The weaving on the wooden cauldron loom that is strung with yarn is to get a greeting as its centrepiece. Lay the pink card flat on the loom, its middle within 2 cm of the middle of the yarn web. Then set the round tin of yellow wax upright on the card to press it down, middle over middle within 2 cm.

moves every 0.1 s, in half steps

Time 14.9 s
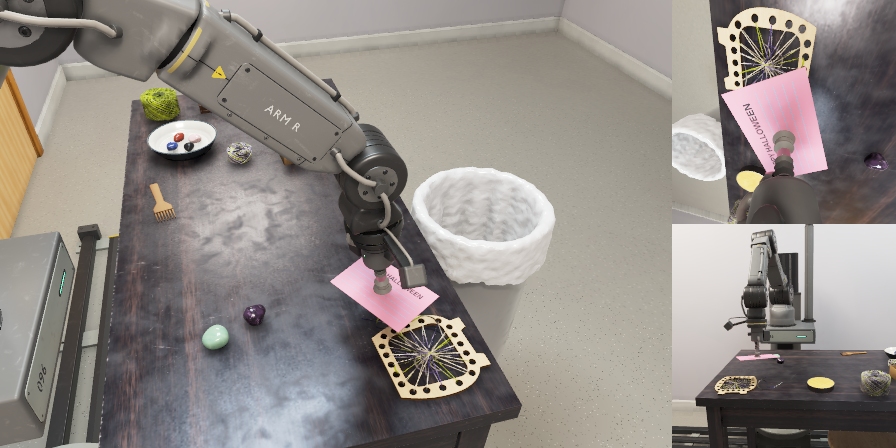C539 R515628374513599504419513442000e441527354

R562544450497534512500
R552552457497534512500
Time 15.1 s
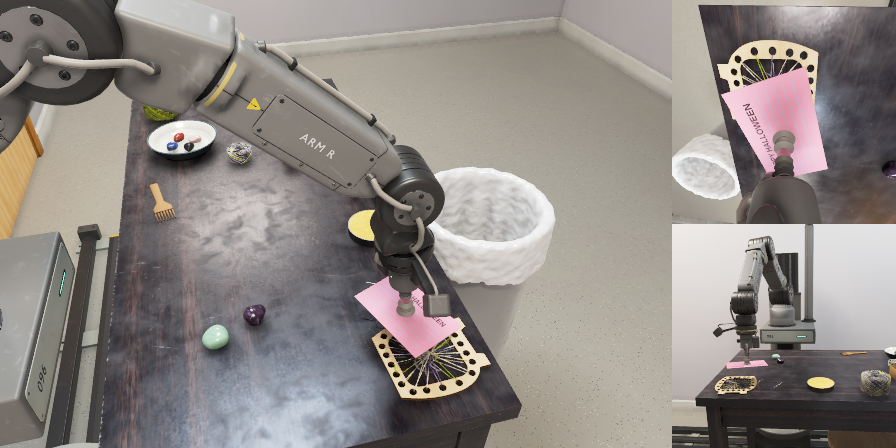C539 R522633368508600502412508453000e447535353

R536556471499536512500
R521552484499532510500
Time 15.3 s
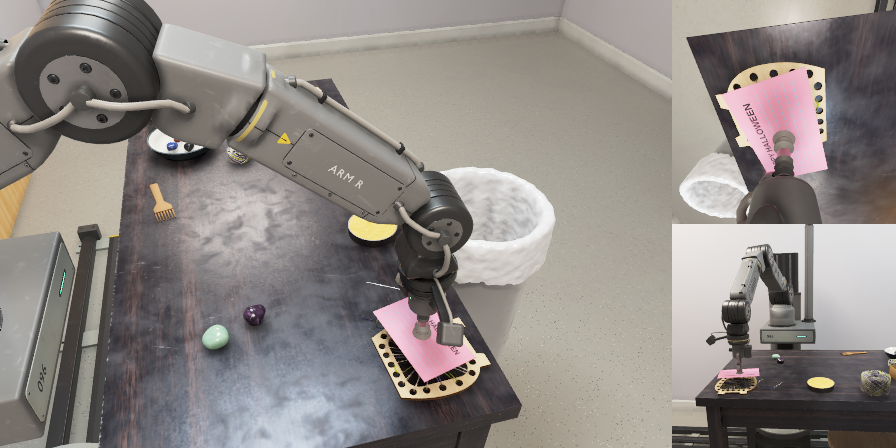C539 R527639364503600501406503466000e452543353

R509538493499518506500
R504526498498506502500
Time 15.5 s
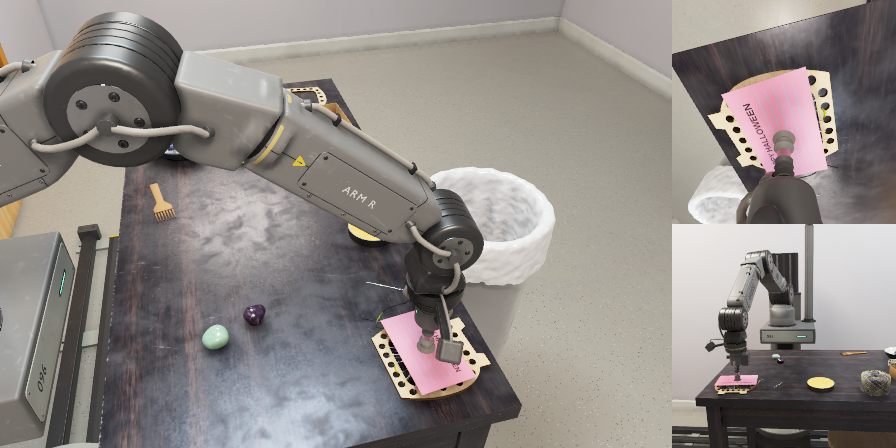C539 R528644363500600500404500474000e455548354

R502512498
R500504500500500500500
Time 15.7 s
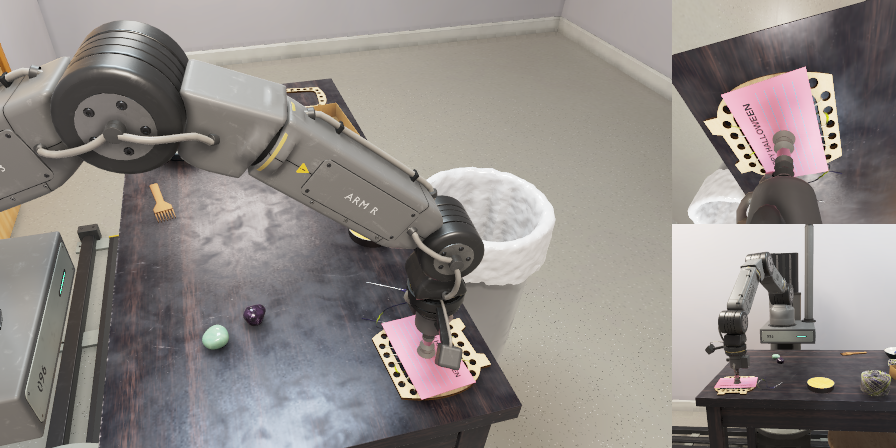C539 R528646363500600499403500474000e455549354

hold
hold
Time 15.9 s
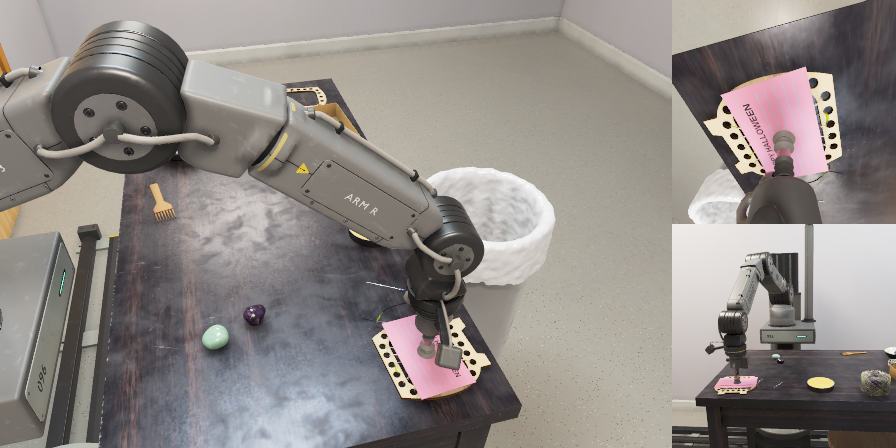C539 R528646363500600500403500474000e455549354

R500502500500500500530
hold
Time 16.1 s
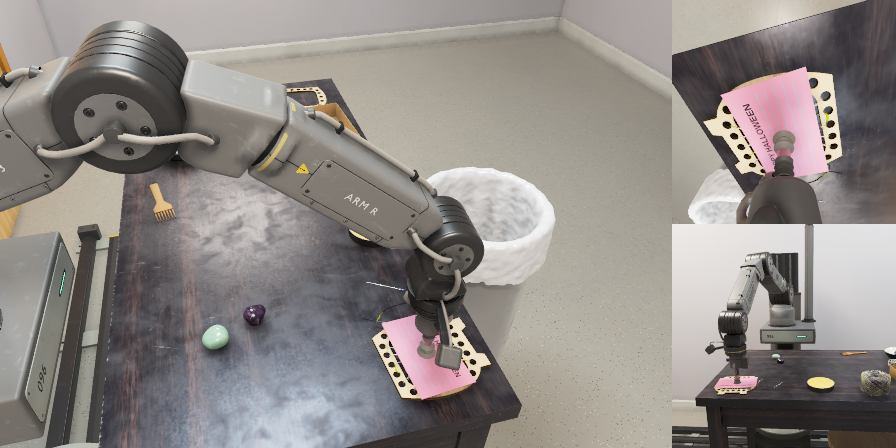C539 R528646363500600500403500474000e455549354

R500500500
hold
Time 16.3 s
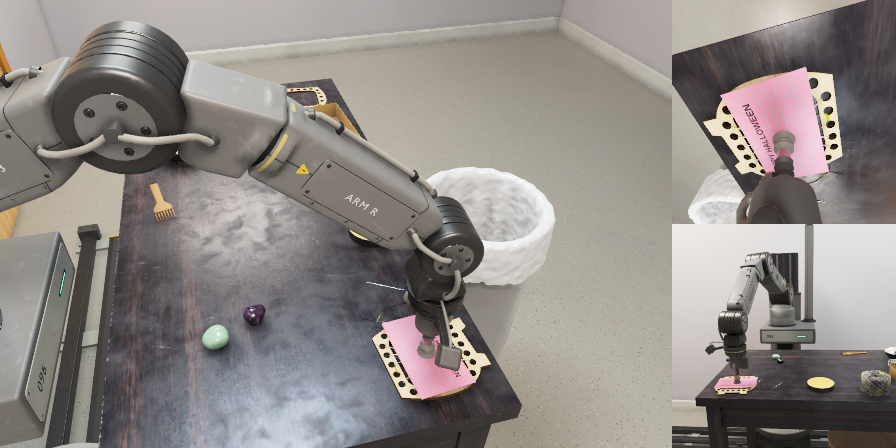C539 R528646363500600500403500474040e455549354

hold
hold
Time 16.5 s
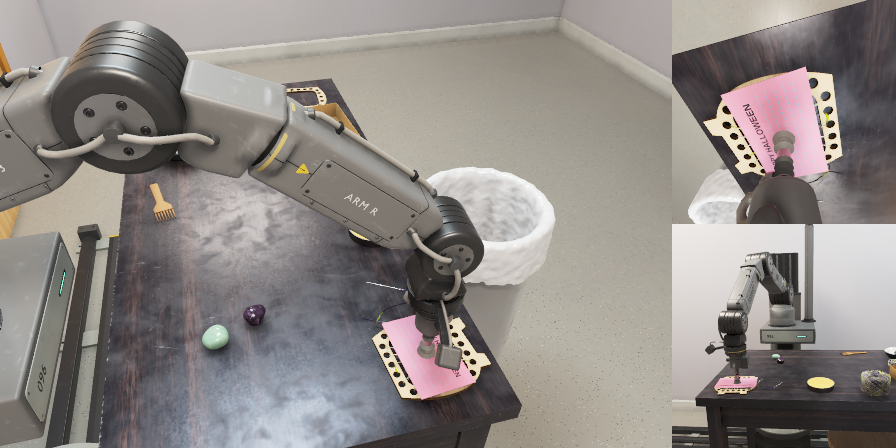C539 R528646363500600500403500474040e455549354

R500496500
R499472506
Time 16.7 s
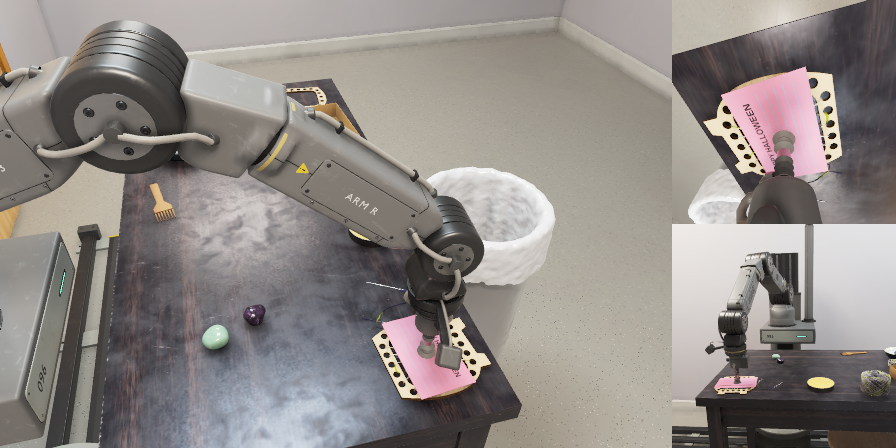C539 R528645363500600500403500474040e455549354

R495444516500498500500
R490428541501484494500
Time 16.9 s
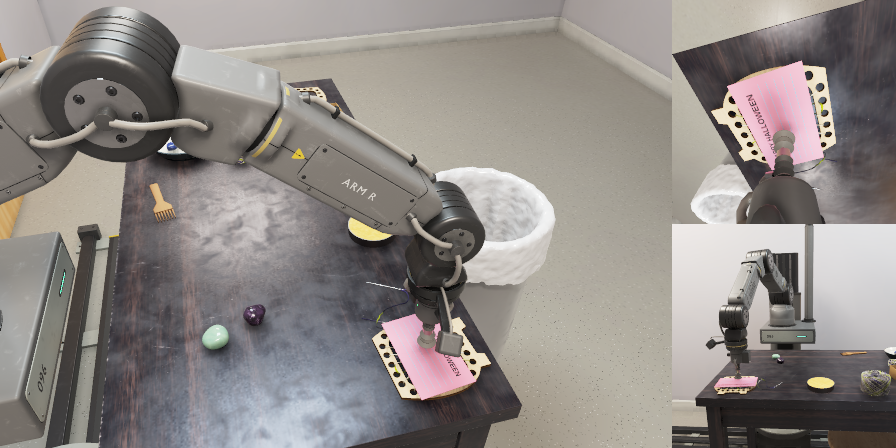C539 R528639365500600500403500474040e453545355

R486428566501472488500
R481438582501466488500
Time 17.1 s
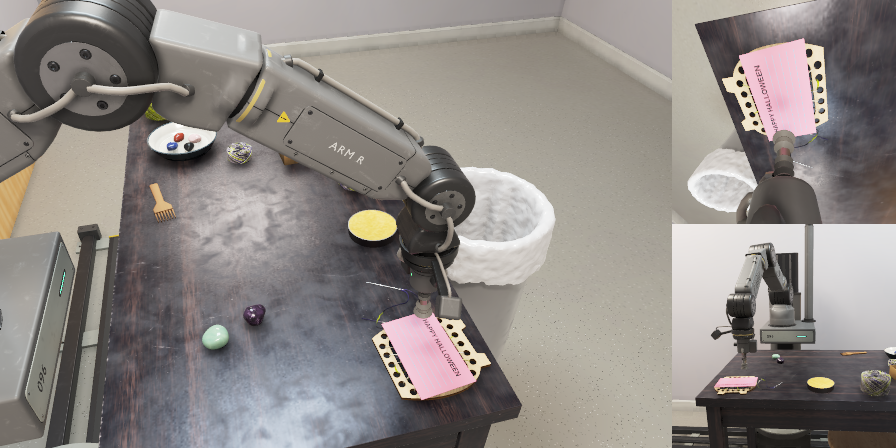C539 R526631372505600500407505464040e449538357

R480454592501466488500
R479468598501466486500
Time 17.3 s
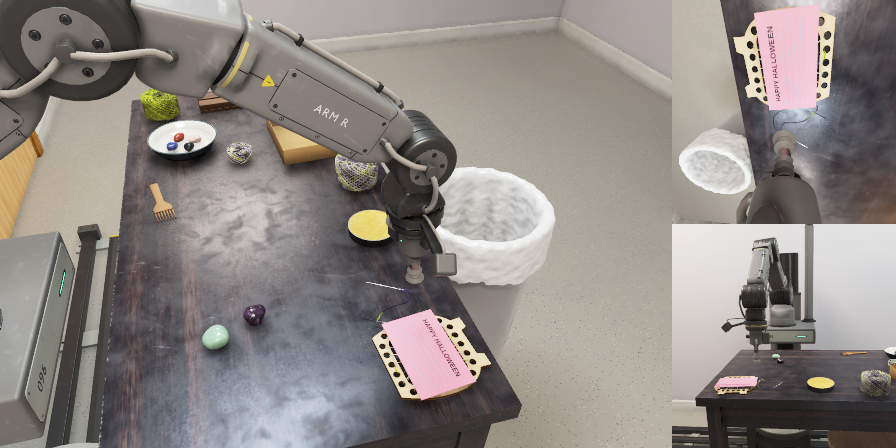C539 R524626382510600502413509452040e446534360

R475476603501466486500
R475486605501466486500
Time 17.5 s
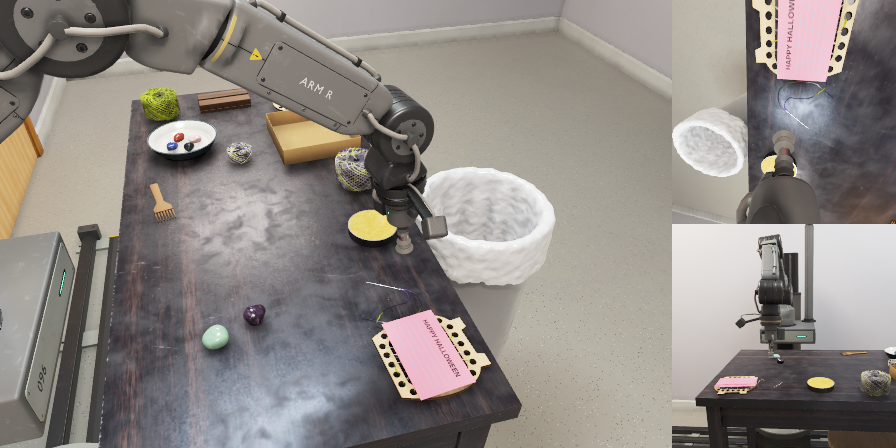C539 R521623393515599503421514441040e443531364

R477494604499466486500
R475504605499466486500
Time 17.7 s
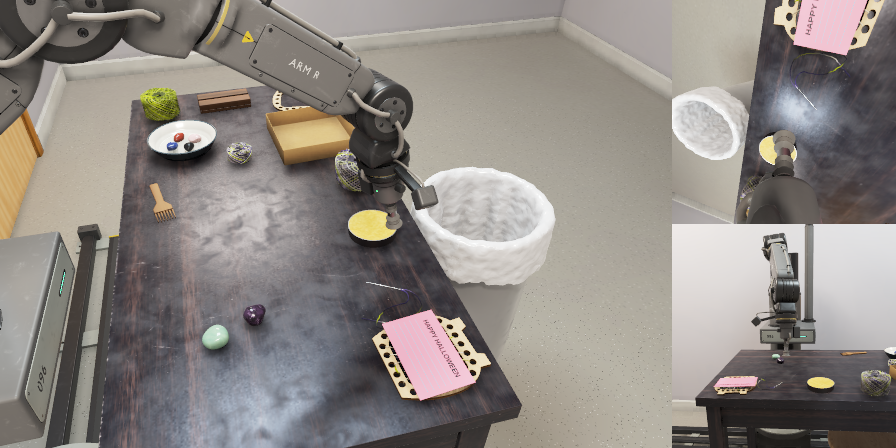C539 R519622405520598505430518431040e442530368

R475512603501466486500
R480522588501466492500
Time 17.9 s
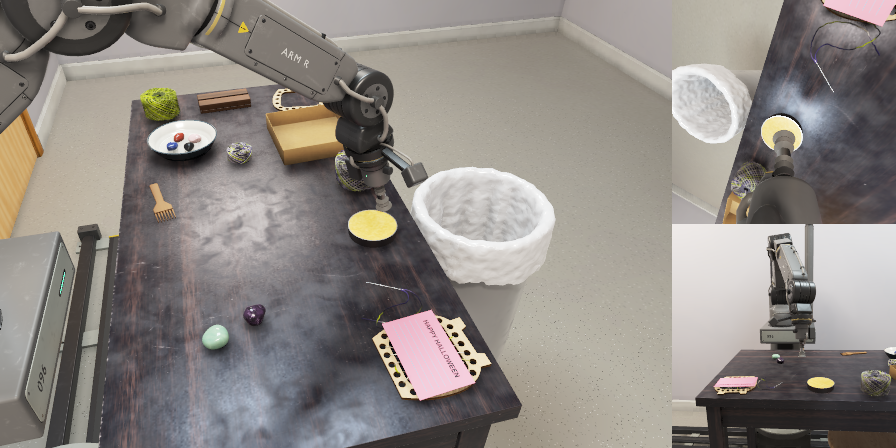C539 R517623414523597507438520424040e441530373

R484530572502468500500
R490530547502480502500
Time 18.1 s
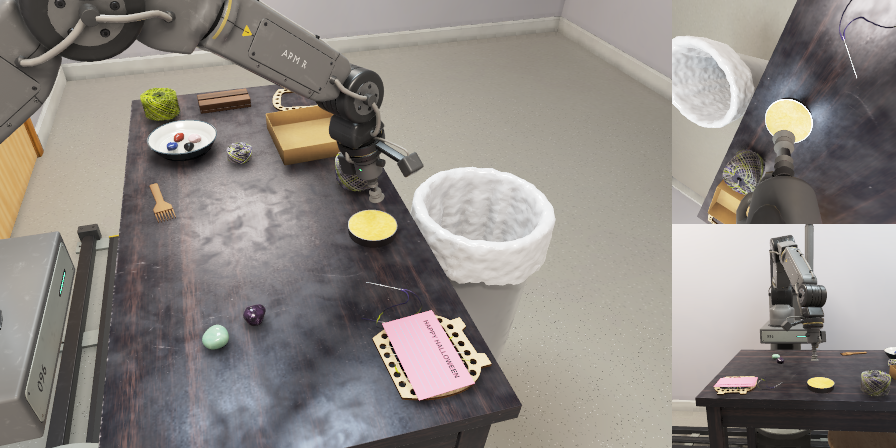C539 R514627425523597512451522415040e442534375

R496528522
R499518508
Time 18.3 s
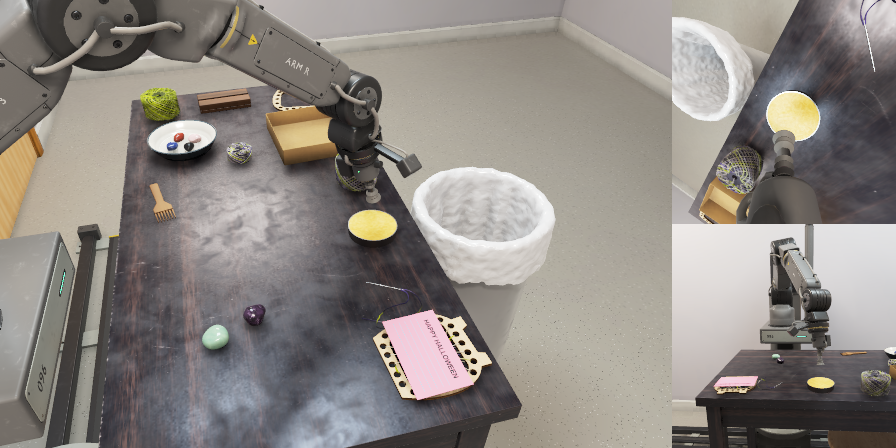C539 R514630428523597513454522414040e443536377

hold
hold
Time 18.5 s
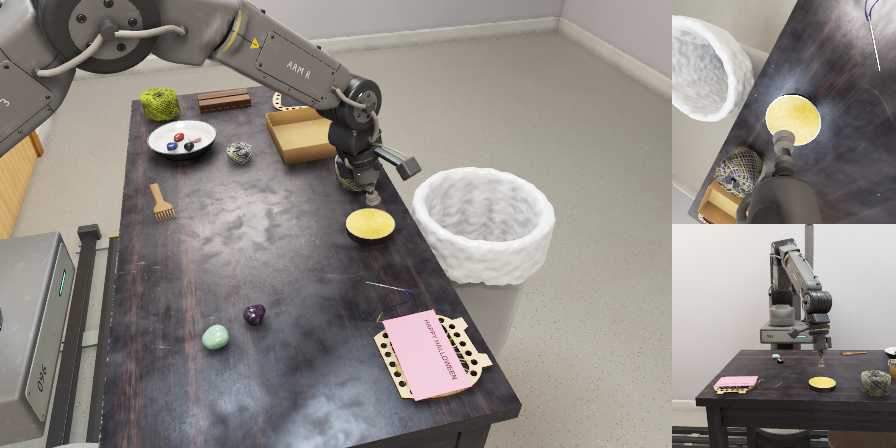C539 R514631428523597513454522414040e443536377

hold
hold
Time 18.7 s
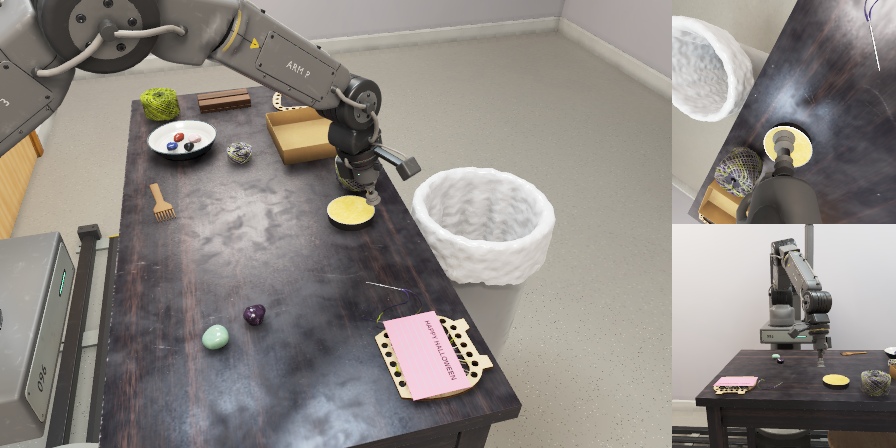C539 R514631428523597513454522414040e443536377

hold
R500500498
